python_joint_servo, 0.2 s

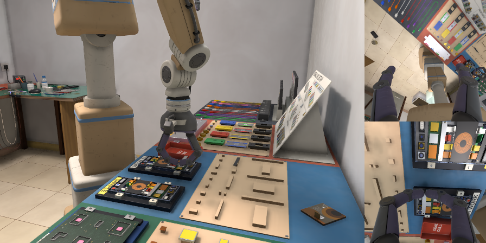R joints -8 71 -52 112 -35 -38 -37, 115 -414 843, 0 0 -100, -73 68 0, 1, tips 0 -10 130, 0 8 131. L joints 133 1 -116 81 -73 47 -103, 397 100 1287, 0 0 -100, 0 -100 0, 126, tips 0 75 146, 0 -74 147. Torso joints 685. Base. Camera -168 -1044 1145, 41 88 -26, 91 -42 0
right.servo_j([-0.145, 1.239, -0.908, 1.952, -0.617, -0.656, -0.638])
right.gripper.move(0.001)
right.move_thumb(0.000, -0.010, 0.130)
right.move_index(0.000, 0.008, 0.131)
left.servo_j([2.329, 0.020, -2.025, 1.416, -1.280, 0.812, -1.804])
left.gripper.move(0.126)
left.move_thumb(0.000, 0.075, 0.146)
left.move_index(0.000, -0.074, 0.147)
torso.move(0.685)
base.move(0.000, 0.000, 0.000)

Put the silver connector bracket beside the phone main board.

right.servo_j([-0.109, 1.142, -0.917, 1.985, -0.699, -0.769, -0.578])
right.gripper.move(0.000)
right.move_thumb(0.000, -0.007, 0.128)
right.move_index(0.000, 0.004, 0.128)
left.servo_j([2.329, 0.020, -2.025, 1.415, -1.280, 0.812, -1.804])
